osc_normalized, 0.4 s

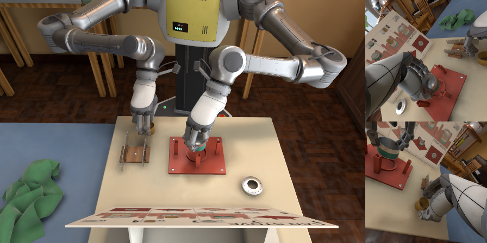R 609 -44 35, 3 0 -100, 100 0 3, 45, tips 14 20 134, 25 81 135, 7 81 135, -11 43 71. L 670 126 86, 0 0 -100, -94 34 0, 46, tips 13 -19 134, 25 -80 136, 7 -81 135, -11 -46 60. Camera 1151 178 667, -67 -13 -73, -21 98 2

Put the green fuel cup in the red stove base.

[0.000, 0.001, 0.000, 0.000, 0.000, 0.000, 0.14, 0.000, 0.000, 0.000, 0.000, 0.000, 0.000, 0.000, 0.000, 0.000, 0.000, 0.000, 0.000, 0.005, 0.014, -0.116, -0.027, -0.003, 0.000, 0.40, 0.000, 0.000, 0.000, 0.000, 0.000, 0.000, 0.000, 0.000, 0.000, 0.000, 0.000, 0.000]
